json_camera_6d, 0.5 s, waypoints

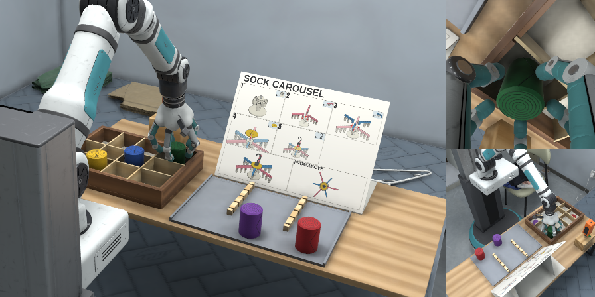R -130 -1 1855, -1 80 59, -82 -34 45, 68, tips 0 -42 147, 39 -13 147, 25 34 147, -25 34 147, -40 -13 147. Camera 1257, 6 -89 -46
{"arm": {"position": [-0.130, -0.001, 1.855], "rotation": [-0.568, 0.486, -0.664, -0.823, -0.342, 0.454], "gripper": 0.068, "thumb": [0.000, -0.042, 0.147], "index": [0.039, -0.013, 0.147], "middle": [0.025, 0.034, 0.147], "ring": [-0.025, 0.034, 0.147], "little": [-0.040, -0.013, 0.147]}}

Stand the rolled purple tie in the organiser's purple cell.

{"arm": {"position": [-0.124, -0.025, 1.835], "rotation": [-0.578, 0.521, -0.628, -0.816, -0.352, 0.458], "gripper": 0.069, "thumb": [0.000, -0.042, 0.147], "index": [0.041, -0.014, 0.147], "middle": [0.025, 0.034, 0.146], "ring": [-0.026, 0.035, 0.147], "little": [-0.041, -0.014, 0.147]}}
